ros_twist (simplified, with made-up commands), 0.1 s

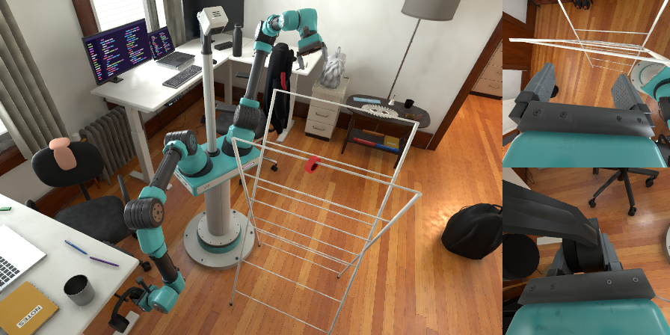R 373 -673 579, -73 -37 -58, -46 89 0, 42. L 346 295 1415, 64 -30 -71, -75 -45 -49, 94. Camera 1086 -698 1860, -56 51 -66, 64 77 4

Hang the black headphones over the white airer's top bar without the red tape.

right_twist: {linear: {x: 0.010, y: 0.000, z: 0.040}, angular: {x: 0.00, y: 0.00, z: 0.00}}
right_gripper: {position: 0.032}
left_twist: {linear: {x: 0.000, y: 0.000, z: 0.000}, angular: {x: 0.00, y: 0.00, z: 0.00}}
left_gripper: {position: 0.094}
